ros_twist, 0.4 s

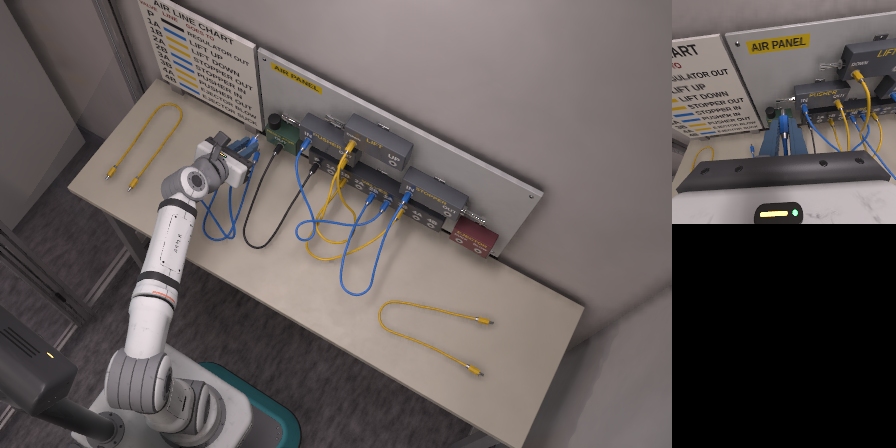R 570 147 1197, 85 -3 -52, -3 -100 0, 12. Base. Camera 12 -357 2536, 35 17 -92, 53 -85 4

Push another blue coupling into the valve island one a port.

twist: {linear: {x: 0.005, y: -0.201, z: -0.188}, angular: {x: 0.03, y: 0.25, z: -0.11}}
gripper: {position: 0.000}
cmd_vel: {linear: {x: 0.000, y: 0.000}, angular: {z: 0.000}}
